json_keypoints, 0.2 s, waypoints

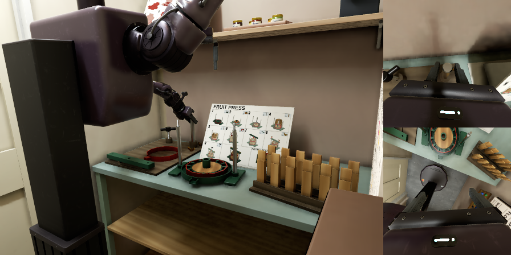R 332 -146 480, 0 0 -100, 42 -91 0, 110. L 819 205 167, 69 -14 -71, -19 -98 0, 37. Base. Camera -443 -628 495, 81 54 -23, 54 -84 -5
{"right": {"points": [332.3, -145.5, 599.5, 304.6, -86.9, 479.5, 359.5, -204.7, 479.6]}, "left": {"points": [735.2, 221.6, 252.0, 813.0, 177.1, 167.3, 824.0, 232.9, 167.2]}, "base": [0.0, 0.0, 0.000]}

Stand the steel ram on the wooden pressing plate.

{"right": {"points": [331.5, -145.5, 599.6, 303.9, -86.9, 479.5, 358.8, -204.7, 479.7]}, "left": {"points": [735.3, 222.2, 248.8, 812.2, 176.9, 163.8, 824.0, 232.5, 163.7]}, "base": [-0.1, -0.2, 0.000]}
